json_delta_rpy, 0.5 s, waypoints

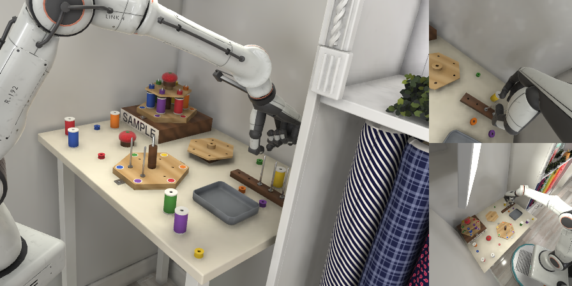R 609 -416 117, 1 -1 -100, 91 -42 1, 7, tips 24 46 154, 25 87 157, 9 62 105, -14 57 94, -30 56 85. Camera -412 -619 587, 86 30 -41, 37 -92 12

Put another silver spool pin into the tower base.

{"arm": {"position": {"x": 1.9, "y": 0.8, "z": -39.2}, "rotation": {"roll": 0.4, "pitch": 0.4, "yaw": 0.0}, "grip": 0.00, "thumb": {"thumb_x": 0.1, "thumb_y": 6.0, "thumb_z": 0.2}, "index": {"index_x": 1.4, "index_y": -11.0, "index_z": 0.3}, "middle": {"middle_x": -0.2, "middle_y": 0.3, "middle_z": -0.5}, "ring": {"ring_x": -0.1, "ring_y": -0.1, "ring_z": 0.0}, "little": {"little_x": 0.0, "little_y": 0.1, "little_z": -0.3}}}
